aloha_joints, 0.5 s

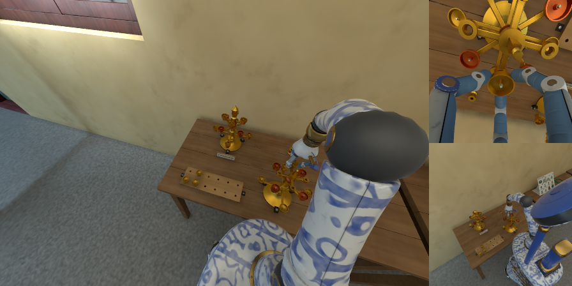R joints -24 24 -26 107 13 52 -91, 493 24 243, 0 0 -100, 11 99 0, 31, tips 0 -23 146, 21 12 146, -21 12 146. Torso joints 546. Base. Camera 8 185 829, 57 28 -78, 44 -90 0
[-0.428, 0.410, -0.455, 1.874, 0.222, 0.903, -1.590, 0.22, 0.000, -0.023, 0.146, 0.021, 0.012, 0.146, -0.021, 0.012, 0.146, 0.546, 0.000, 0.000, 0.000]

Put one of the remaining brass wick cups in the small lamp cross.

[-0.421, 0.424, -0.448, 1.883, 0.231, 0.879, -1.597, 0.12, 0.000, -0.012, 0.142, 0.008, 0.004, 0.140, -0.008, 0.005, 0.140, 0.546, 0.000, 0.000, 0.000]
